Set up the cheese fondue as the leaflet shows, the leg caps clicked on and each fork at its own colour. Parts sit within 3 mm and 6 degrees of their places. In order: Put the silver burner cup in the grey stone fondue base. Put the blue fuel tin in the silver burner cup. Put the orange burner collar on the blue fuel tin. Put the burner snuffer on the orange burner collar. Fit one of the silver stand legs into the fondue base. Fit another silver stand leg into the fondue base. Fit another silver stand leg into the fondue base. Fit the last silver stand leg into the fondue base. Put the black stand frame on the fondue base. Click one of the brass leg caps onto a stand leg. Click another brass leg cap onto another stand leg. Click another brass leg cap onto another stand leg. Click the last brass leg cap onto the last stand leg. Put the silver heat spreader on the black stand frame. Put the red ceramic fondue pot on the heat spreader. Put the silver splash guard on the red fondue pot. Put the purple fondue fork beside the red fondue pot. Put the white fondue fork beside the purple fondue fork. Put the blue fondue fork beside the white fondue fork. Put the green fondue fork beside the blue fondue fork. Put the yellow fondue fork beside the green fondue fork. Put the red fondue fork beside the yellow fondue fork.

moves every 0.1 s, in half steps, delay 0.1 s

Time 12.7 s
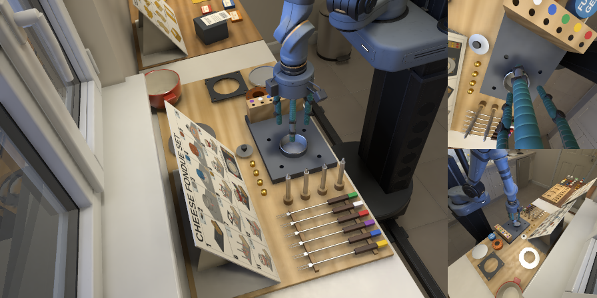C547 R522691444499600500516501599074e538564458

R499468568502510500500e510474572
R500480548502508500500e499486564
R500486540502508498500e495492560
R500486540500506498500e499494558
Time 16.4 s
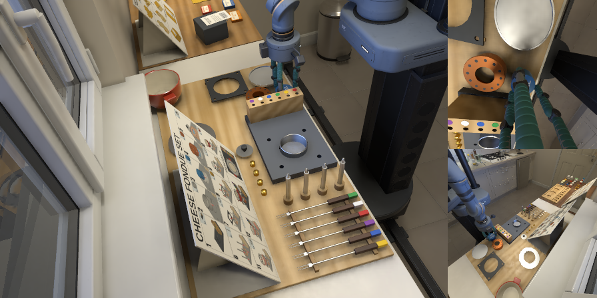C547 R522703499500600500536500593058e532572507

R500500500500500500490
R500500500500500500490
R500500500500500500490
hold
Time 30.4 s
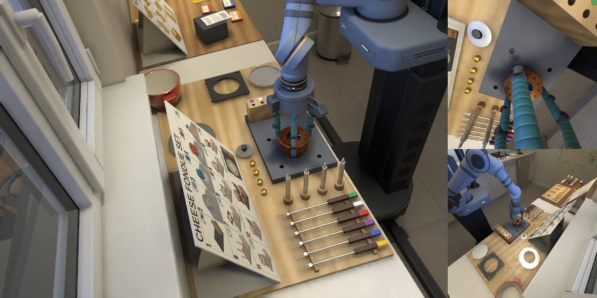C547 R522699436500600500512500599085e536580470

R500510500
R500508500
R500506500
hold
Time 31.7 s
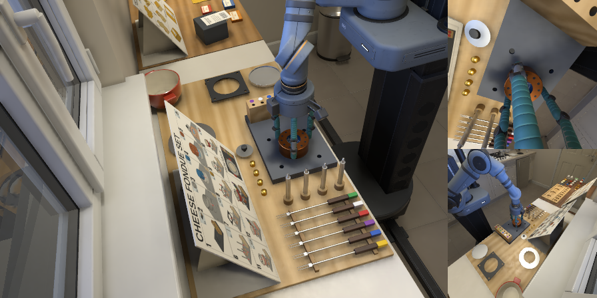C547 R522701436500600500512500599090e536582469

hold
hold
R500494500
R500480500
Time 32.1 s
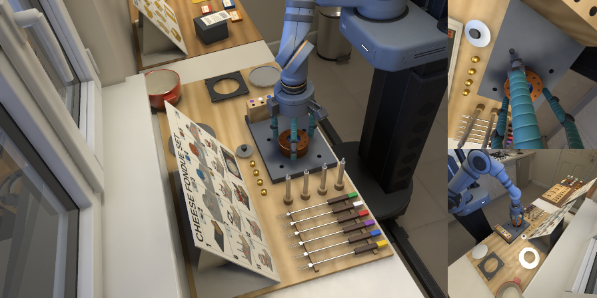C547 R522701436500600500512500599101e536582469

R502466500
R502460500
R500466502
hold
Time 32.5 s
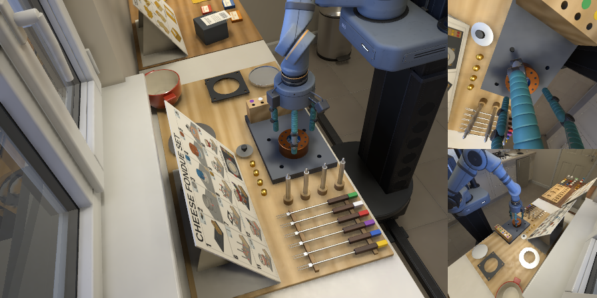C547 R522694436500600500512500599101e537578472

R500496500
R500500498
hold
R498498500500500500460
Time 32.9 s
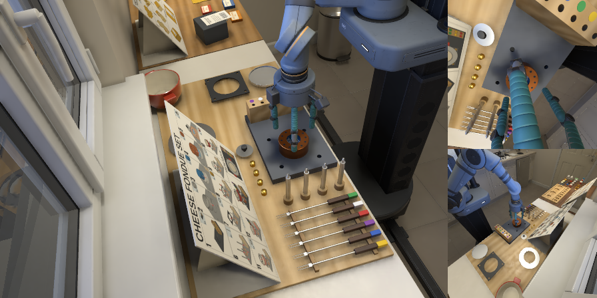C547 R522693436500600500512500599101e537576473

R494494500500500500460
R486492503500500500460
R472492505
R454494506
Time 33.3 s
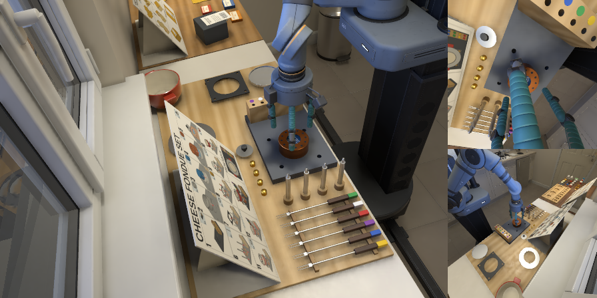C547 R520691436500600500512500599101e537576473

R434498509
R421502512500498500460
R413508512500498500460
R413514512500500502460
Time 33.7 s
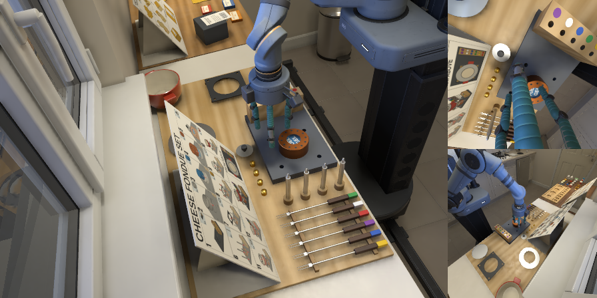C547 R505691438501600500511500599078e529578475

R421524512500500502460
R434530509
R454532506
R472528503
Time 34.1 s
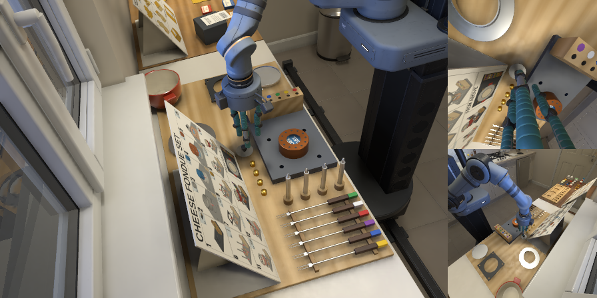C547 R489697441501600500511499599042e518584475

R486522501
R496516500
hold
R502502500
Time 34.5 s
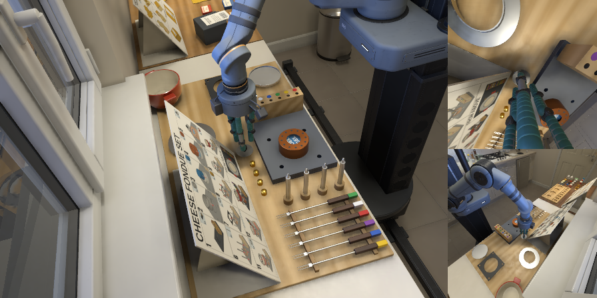C547 R486701441500600500511500599033e515589474

hold
R500500500
hold
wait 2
R500506500
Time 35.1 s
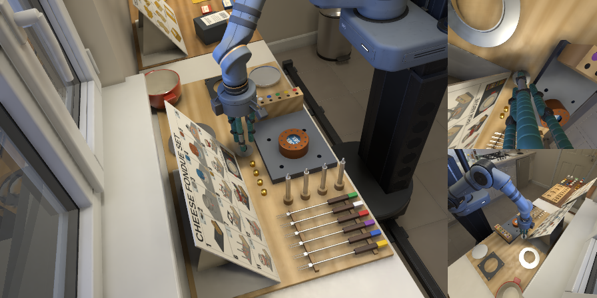C547 R486701441500600500511500599033e515589474

R498512498
R498522498
R498528500
R498526500
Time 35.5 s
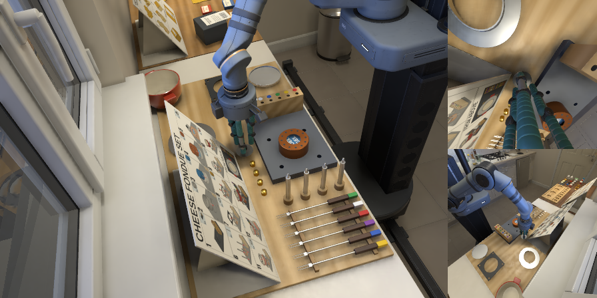C547 R486705441500600500511500599033e515591473

R500518500
hold
hold
R500500500
hold
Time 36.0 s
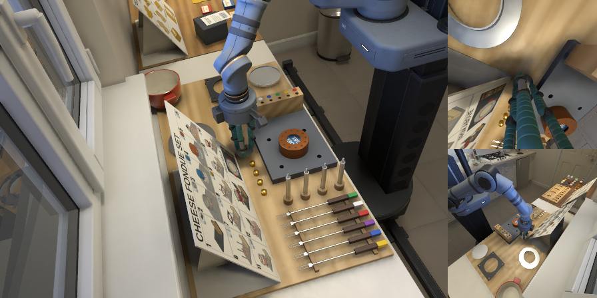C547 R486708441500600500511500599033e514593472

R500500500500500500467
hold
hold
hold
hold
